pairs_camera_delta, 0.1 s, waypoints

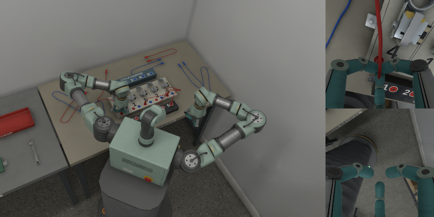R 179 69 1638, -11 56 82, 88 43 -18, 24, tips 0 -20 132, 17 10 132, -17 10 132. L -256 17 1779, -11 56 82, 18 -80 57, 3, tips 0 9 130, 9 -6 130, -8 -5 130. Base. Camera 1540, 11 -57 -81

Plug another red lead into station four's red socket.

R: position x=+0 y=-1 z=+1 rotation rx=-0.4 ry=+0.6 rz=-0.2 grip=+1 thumb thumb_x=+0 thumb_y=+0 thumb_z=+0 index index_x=+1 index_y=+0 index_z=+0 middle middle_x=+0 middle_y=+0 middle_z=+0 | L: position x=-1 y=+1 z=+2 rotation rx=-0.3 ry=-0.2 rz=+0.1 grip=-3 thumb thumb_x=+0 thumb_y=+6 thumb_z=+1 index index_x=+1 index_y=+0 index_z=-1 middle middle_x=-2 middle_y=-1 middle_z=-1 | base forward=+0 left=+0 turn_left=+0.0
